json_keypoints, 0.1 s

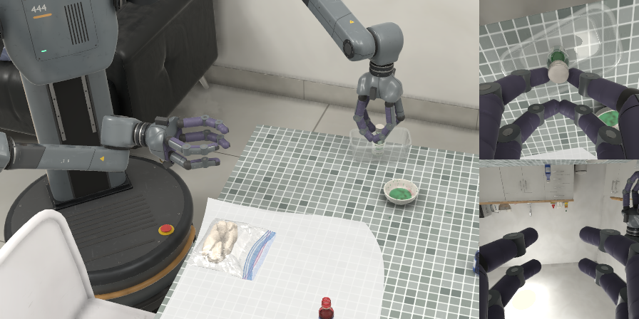R 491 259 200, 65 76 0, -76 65 0, 49, tips 22 -34 176, 22 34 176, -22 34 176, -22 -34 176. L 487 697 94, 5 -6 -100, 79 62 0, 16, tips 22 16 175, 22 -19 175, -22 -6 175, -22 7 175. Camera 1962 -198 1325, -75 26 -61, 37 93 -6
{"right": {"points": [413.3, 167.8, 199.8, 517.4, 236.6, 200.0, 465.2, 281.3, 200.1], "thumb": [22.2, -33.9, 176.0], "index": [22.1, 34.0, 175.8], "middle": [-22.1, 34.1, 176.0], "ring": [-22.1, -33.6, 175.8]}, "left": {"points": [480.7, 704.1, 213.7, 501.0, 708.6, 94.1, 472.4, 686.1, 93.9], "thumb": [22.2, 16.3, 175.3], "index": [22.1, -19.2, 174.8], "middle": [-22.1, -6.0, 175.1], "ring": [-22.1, 7.4, 174.9]}}

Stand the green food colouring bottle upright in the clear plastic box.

{"right": {"points": [413.7, 168.4, 199.4, 517.9, 237.1, 199.5, 465.4, 282.0, 199.5], "thumb": [22.2, -34.0, 176.0], "index": [22.1, 34.7, 175.7], "middle": [-22.1, 34.0, 175.9], "ring": [-22.1, -32.9, 176.0]}, "left": {"points": [480.5, 704.7, 215.4, 494.6, 704.1, 95.8, 478.4, 691.3, 95.7], "thumb": [22.2, -3.4, 166.4], "index": [23.1, 10.2, 162.1], "middle": [-22.1, 20.9, 159.2], "ring": [-22.1, -19.6, 159.9]}}
